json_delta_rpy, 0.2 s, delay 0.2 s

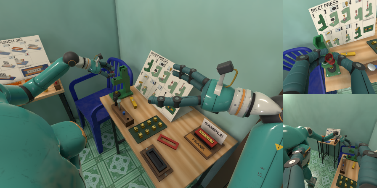R 400 -148 453, -22 97 -7, 97 23 3, 126, tips 0 -75 146, 12 74 147, -12 74 147. L 547 329 228, 80 -20 -56, -41 -87 -28, 14, tips 0 16 145, 12 -12 145, -12 -17 147. Base. Camera 130 -312 670, 56 54 -63, 70 -72 0

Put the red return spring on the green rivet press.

{"left": {"position": {"x": 10.9, "y": 2.7, "z": -12.4}, "rotation": {"roll": -0.1, "pitch": -0.4, "yaw": 0.3}, "grip": 0.00, "thumb": {"thumb_x": 0.0, "thumb_y": 1.0, "thumb_z": 0.8}, "index": {"index_x": 0.0, "index_y": -0.8, "index_z": 1.0}, "middle": {"middle_x": 0.0, "middle_y": -1.4, "middle_z": -0.1}}}
